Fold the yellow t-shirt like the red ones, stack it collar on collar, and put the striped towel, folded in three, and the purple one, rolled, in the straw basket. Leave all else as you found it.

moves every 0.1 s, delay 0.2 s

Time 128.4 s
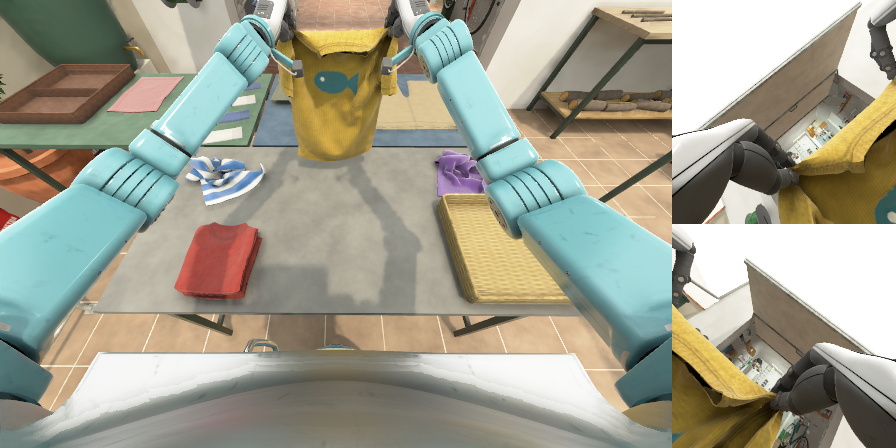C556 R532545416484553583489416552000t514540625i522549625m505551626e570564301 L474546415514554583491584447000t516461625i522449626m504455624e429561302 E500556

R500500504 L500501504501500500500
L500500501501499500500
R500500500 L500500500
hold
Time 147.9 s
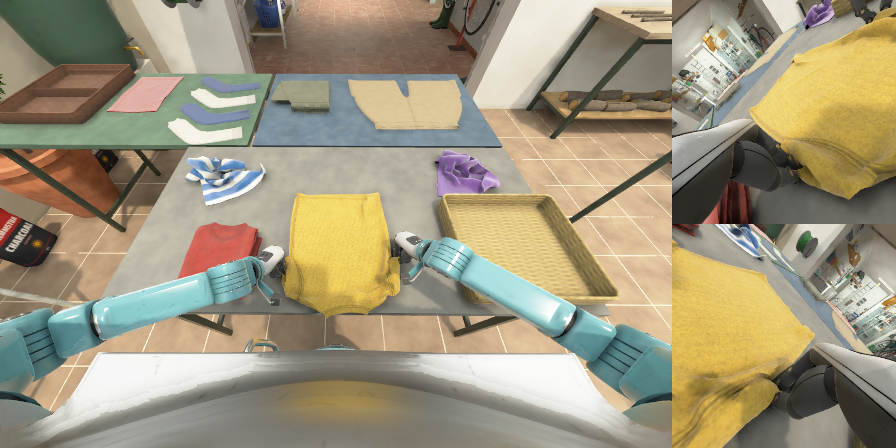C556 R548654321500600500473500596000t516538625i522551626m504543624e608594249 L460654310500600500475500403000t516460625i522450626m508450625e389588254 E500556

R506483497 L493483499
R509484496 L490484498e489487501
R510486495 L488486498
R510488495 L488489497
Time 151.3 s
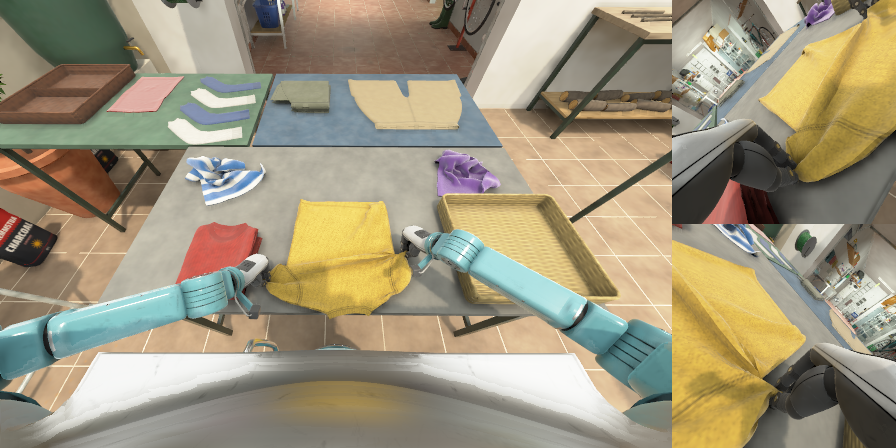C556 R553654325500600500473500596000t516538625i522551626m504543624e610591250 L450654303500600500475500403000t516460625i522450626m508450625e382582248 E500556

Rt498480500i499521499m500524502
Rt498476501i499522499m500521500
Rt499485501i500514499m500514499
Rt500495500i500505500
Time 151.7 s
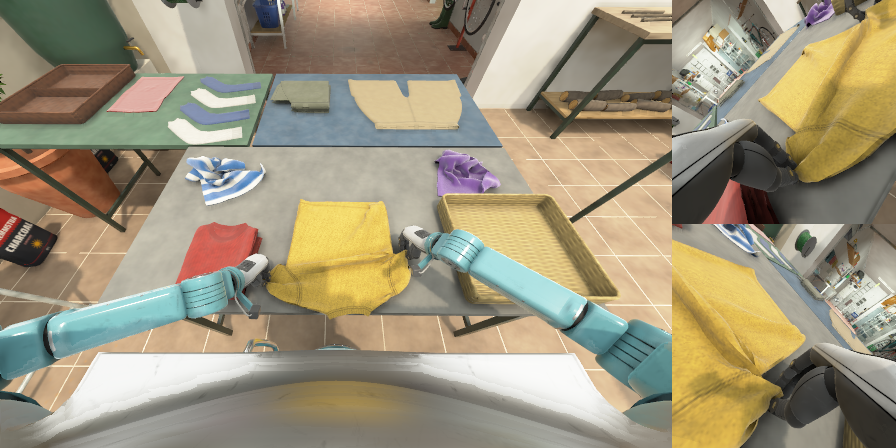C556 R553654325500600500473500596022t515528624i521567626m504564626e610591250 L450654303500600500475500403000t516460625i522450626m508450625e382582248 E500556

Ri500499500
hold
hold
hold
hold
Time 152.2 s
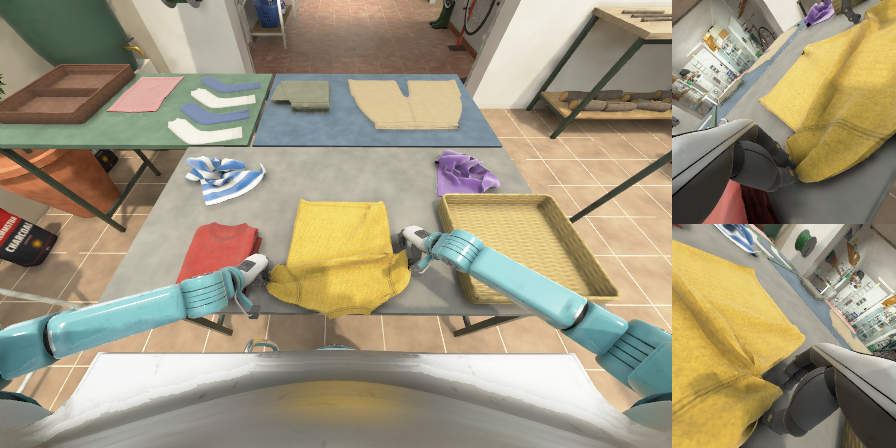C556 R553654325500600500473500596040t515519624i521574625m504575625e610591250 L450654303500600500475500403000t516460625i522450626m508450625e382582248 E500556

R500497500
R501493500
R502486500
R504480499
R507476497
R509474494
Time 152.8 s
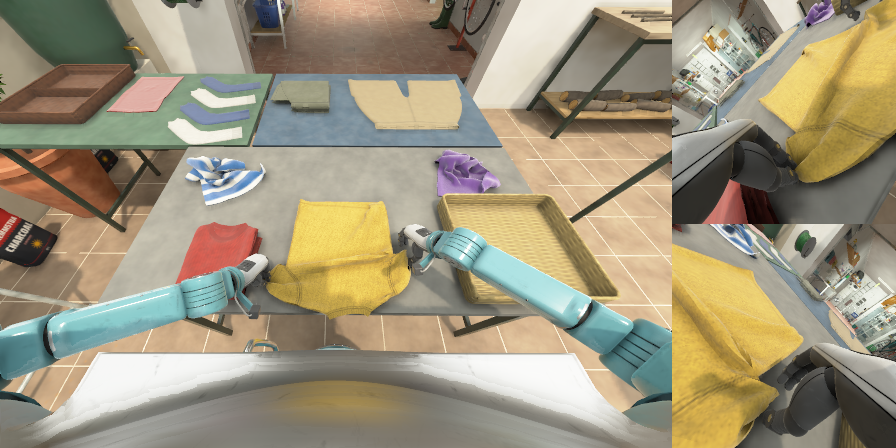C556 R554651325500600500473500596040t515519624i521574625m504575625e611590251 L450654303500600500475500403000t516460625i522450626m508450625e382582248 E500556

R512473492
R515475491
R514479490
R512482491
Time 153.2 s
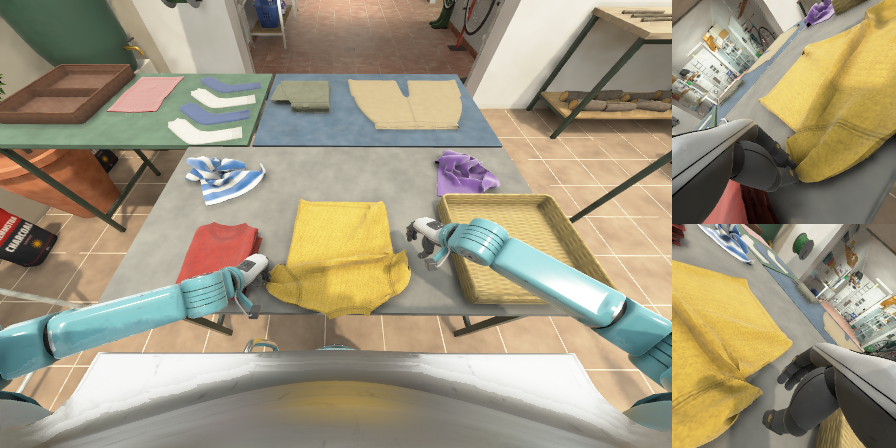C556 R558640323500600500473500596040t515519624i521574625m504575625e617584249 L450654303500600500475500403000t516460625i522450626m508450625e382582248 E500556

R509487494
R506492497
R502497498
hold
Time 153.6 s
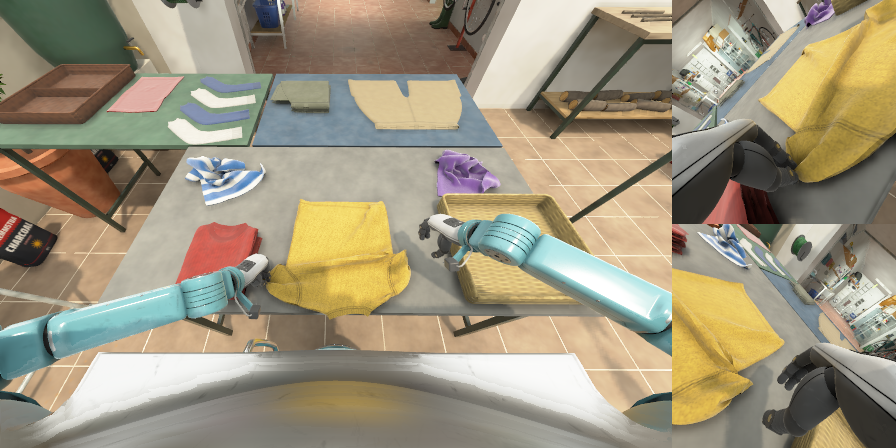C556 R563632320500600500473500596040t515519624i521574625m504575625e623577247 L450654303500600500475500403000t516460625i522450626m508450625e382582248 E500556

hold
hold
Lt504464481i496523488m497510494
Lt501486493i498505497m497497498
Lt500513499i500483500m497480501
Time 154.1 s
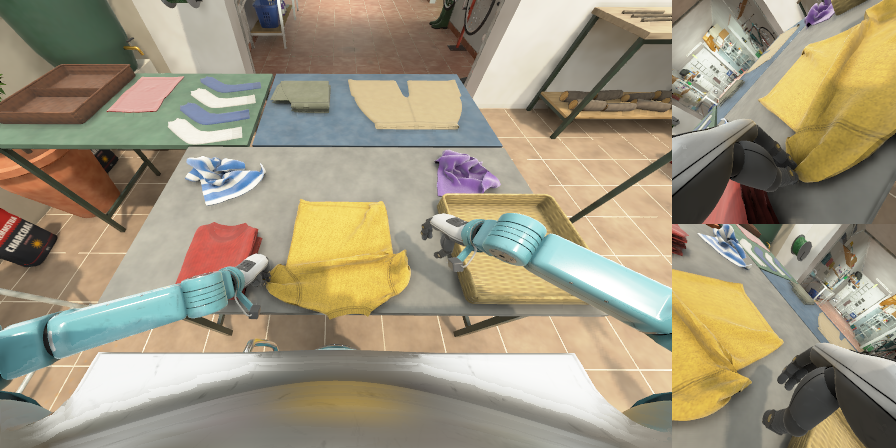C556 R563631319500600500473500596040t515519624i521574625m504575625e624576246 L450654303500600500475500403000t516460625i522450626m508450625e382582248 E500556

Lt500523499i500476500m498475501
Lt501527500i499474499m498477501
Lt500517500i499484499
Lt500506500i499495500m500496500
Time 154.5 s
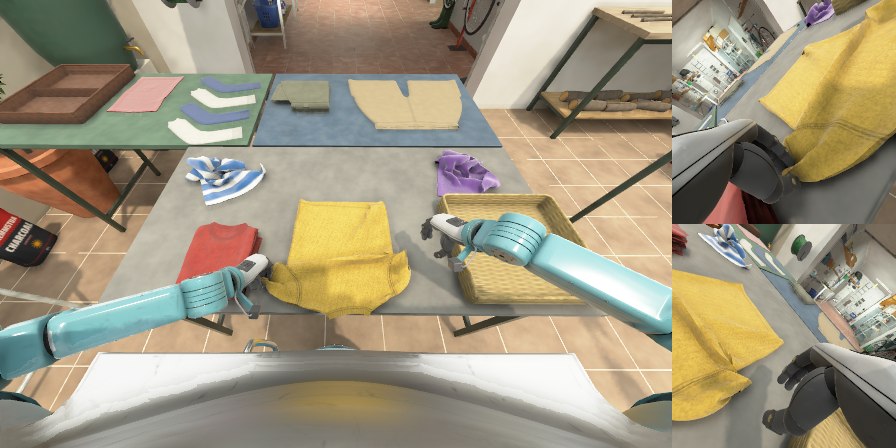C556 R563631319500600500473500596040t515519624i521574625m504575625e624576246 L450654303500600500475500403026t515473624i522433626m505431626e382582248 E500556

hold
Lt500499500
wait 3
R500498503500499500500t500498500i500502500m500502500 L500495500
R498496507500498500500 L500489501
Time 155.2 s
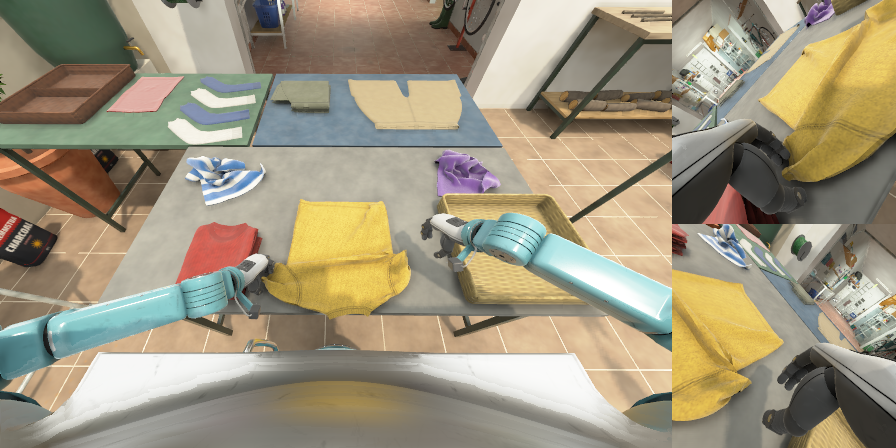C556 R563631319500600500473500596040t515519624i521574625m504575625e624576246 L450654303500600500475500403045t515483624i521424626m504424626e382582248 E500556

R496492512500496500500 L501481504
R494490517500494500500e497498516 L501474507500501500500
R492489521500492500500 L503469513500504500500
R491489523500491500500 L505467520500507500500e497485518
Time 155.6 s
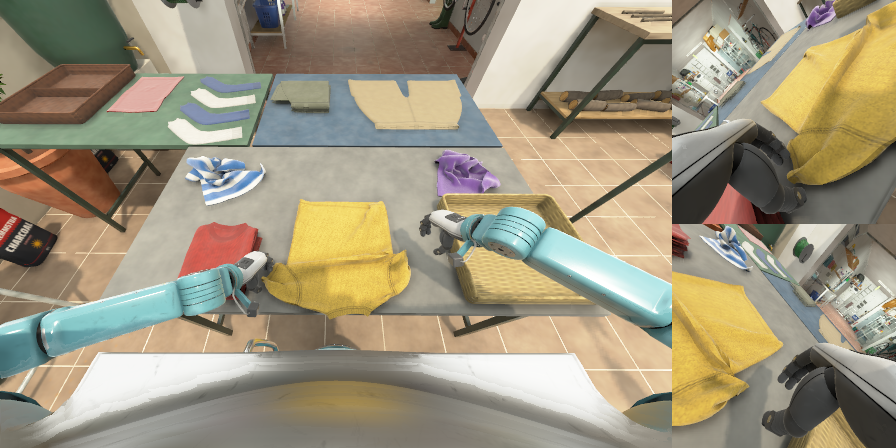C556 R562629323500600500469500595044t515517624i521576625m504577625e623576251 L451648304500600500475500403045t515483624i521424626m504424626e380580250 E500556

R490490523500491500500 L508469527500509500500e500486523
R490492523500491500500 L509473532500511500500
R490493522500490500500 L510475536500512500500
R490493522501490500500 L511475537500513500500
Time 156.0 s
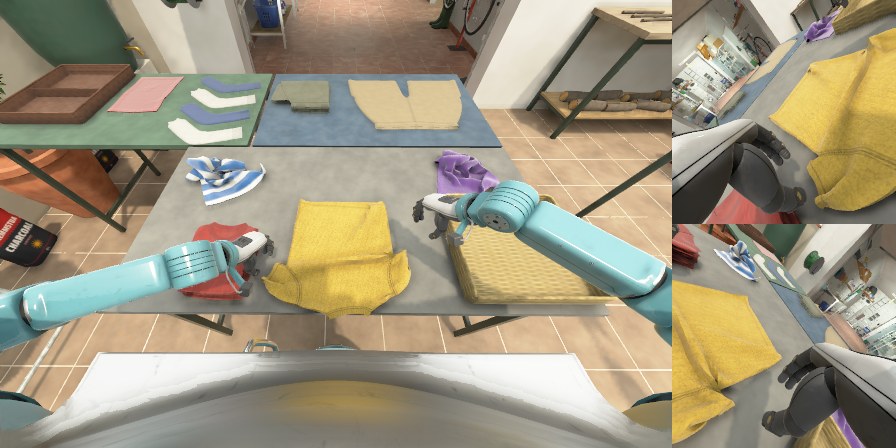C556 R559625331500600500458500591044t515517624i521576625m504577625e620576257 L452636312500600500467500406045t515483624i521424626m504424626e380575256 E500556

R490494523501491501500 L511476538500513500500
R489495524500491501500 L511479538500512500500
R488495525500490500500 L512484539500511499500
R487496527500490500500 L512489541500511499500
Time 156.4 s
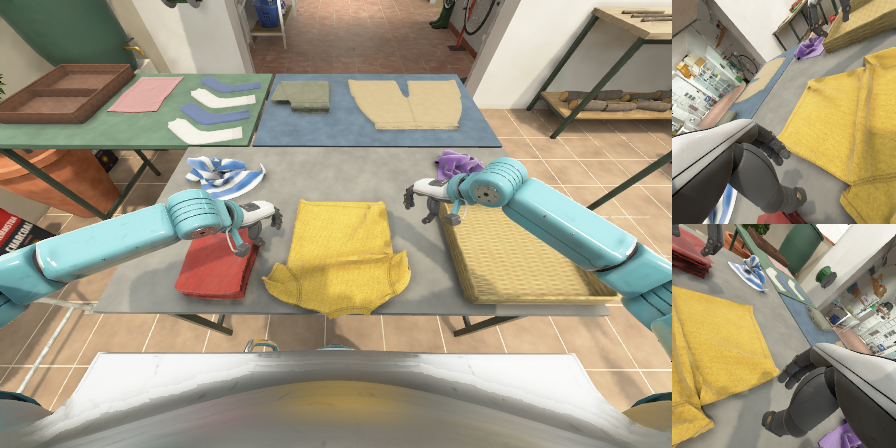C556 R555622341500600500446500584044t515517624i521576625m504577625e615577266 L457626327499600500450499413045t515483624i521424626m504424626e383572267 E500556

R487496528500490500500 L512493542501511500500
R486497528500490500500 L513496543501511500500
R486497529501490500500 L513497543500510500500
R486497529501490500500 L513497543500510500500
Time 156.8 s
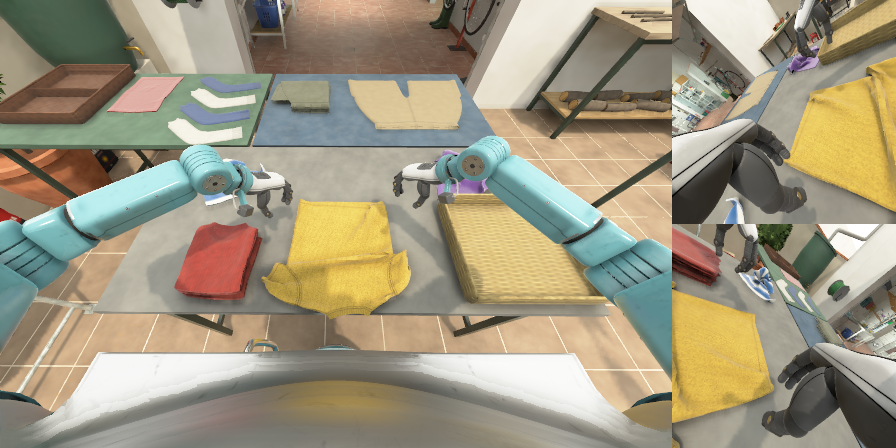C556 R549620352500600500434500575044t515517624i521576625m504577625e607577276 L462620345500600500436500423045t515483624i521424626m504424626e391569279 E500556

R487497526500491500500 L511497539501509500500
R489498521500493500500 L509498533501507500500
R492498515501495500500 L506499523501505500500
R495499509501497500500 L503500514501503501500
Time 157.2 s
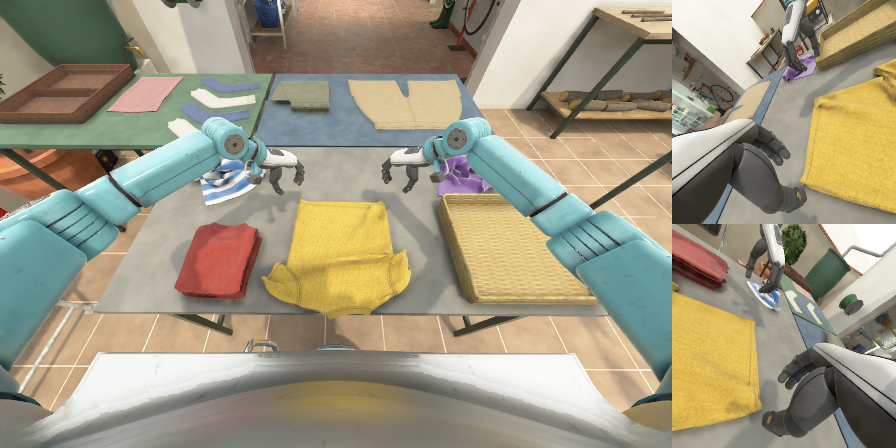C556 R543619364500600500424500565044t515517624i521576625m504577625e596574287 L467619362500600499426499433045t515483624i521424626m504424626e405568291 E500556

R498499504 L501499507
hold
L500500500500500500500
hold
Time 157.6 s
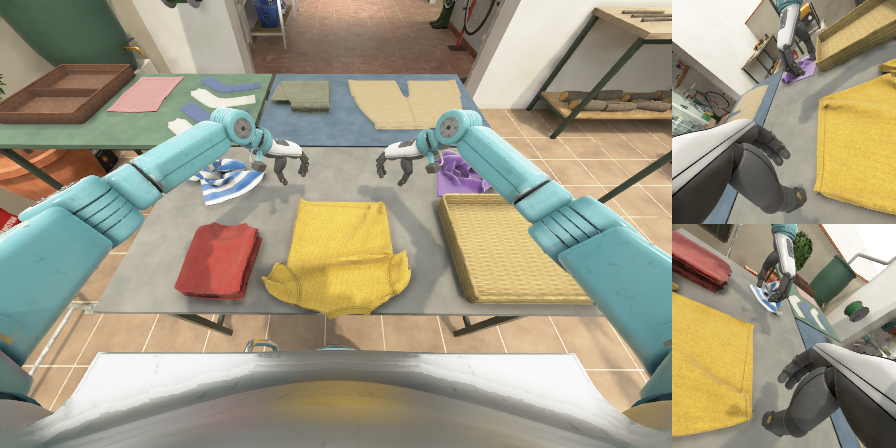C556 R541619368500600500420500561044t515517624i521576625m504577625e591573291 L469619369500600500422500437045t515483624i521424626m504424626e412566295 E500556

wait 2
R500501500 L500501500
R500505501e498507501 L500506500e500508500
R500513501499499500500e496518501 L500513500e501521499
R500521500e496528501 L500521500e502532499
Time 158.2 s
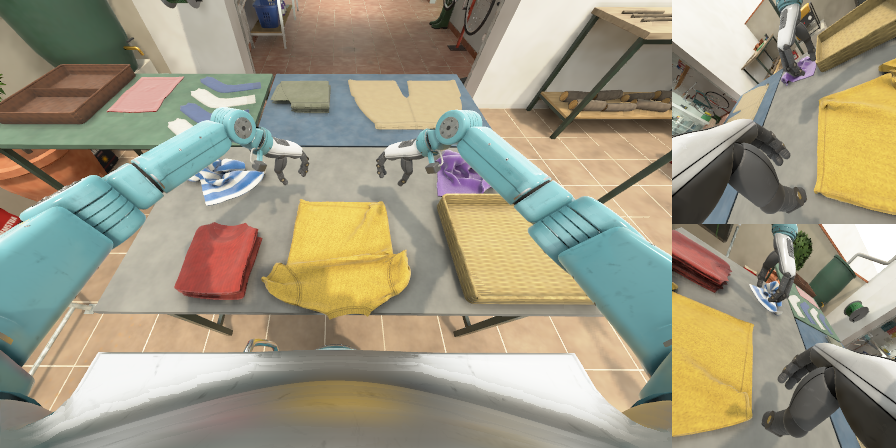C556 R541619368500600501421499561044t515517624i521576625m504577625e591573291 L469619370500600500422500437045t515483624i521424626m504424626e412566295 E500556

R499526500e497532500 L500526501e503536499
R499528500e498532500 L500529500e503536499
R500524500e499529500 L500524500e501532500
R500521500e500527501 L500521500e501529500
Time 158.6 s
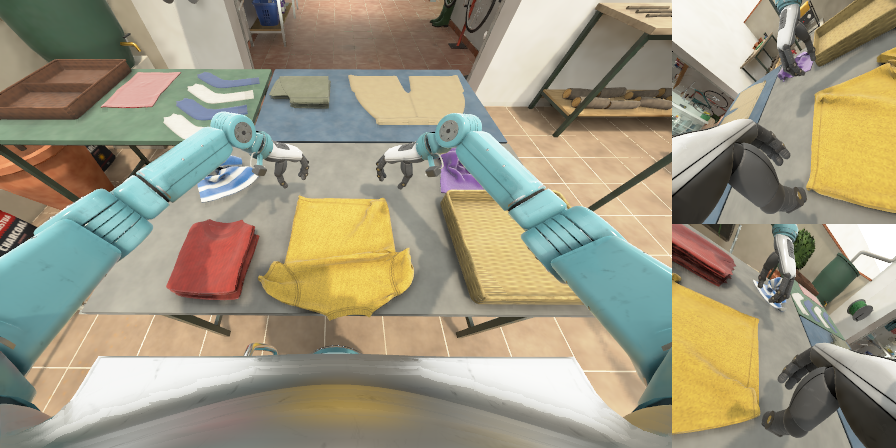C556 R541621366500600499420500560044t515517624i521576625m504577625e589575289 L469621367500600500422500437045t515483624i521424626m504424626e413570292 E500556

R500520500e501525501 L500519500e500527501
R500519500e502525502 L500519500e499527501
R501519500e502526502 L500519500e499528501
R501517500e502526502 L500518500e500529501
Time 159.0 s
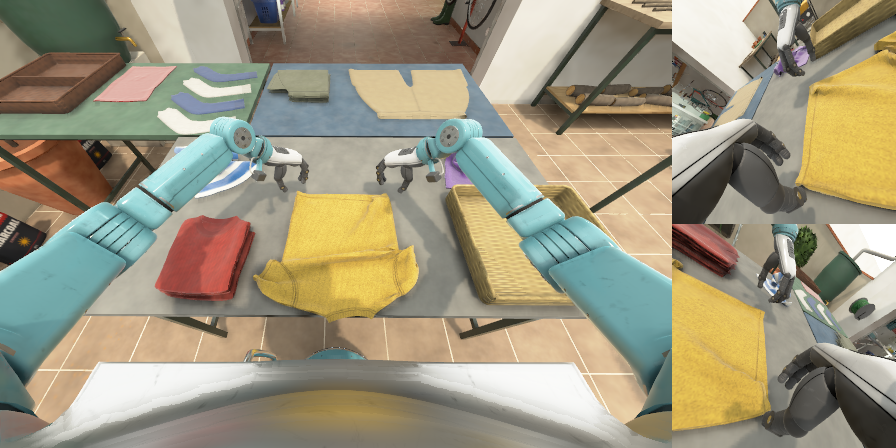C556 R541621363500600500420500560044t515517624i521576625m504577625e589578286 L469621364500600500422500437045t515483624i521424626m504424626e414574290 E500556

R500511500e502523502 L500511500e499525502
Re501513501 L500503500e500515501
R500499500
hold
